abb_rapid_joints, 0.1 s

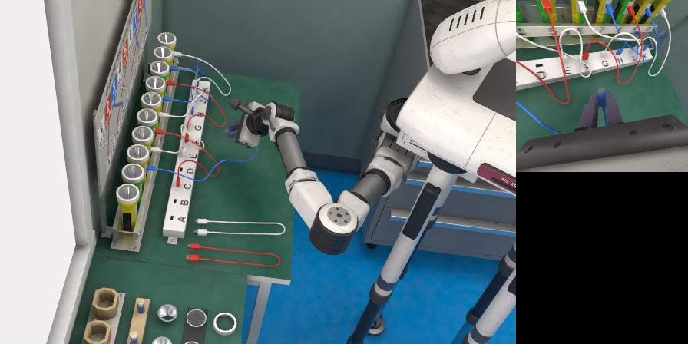R joints -94 95 87 139 109 55 99, 670 96 897, 63 -15 -76, 30 -85 42, 15. Torso joints 560. Base. Camera 24 1297 2285, 28 -60 -75, -84 -53 12
MoveAbsJ [-93.9,95.3,87.0,139.0,109.0,54.8,99.3], vmax, fine, tool0;
g_MoveTo 14.8;
Set_torso [560.2];
Set_base [0.0,0.0,0.0];

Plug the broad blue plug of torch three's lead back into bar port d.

MoveAbsJ [-92.2,92.8,84.3,139.7,112.1,62.5,71.7], vmax, fine, tool0;
g_MoveTo 8.1;
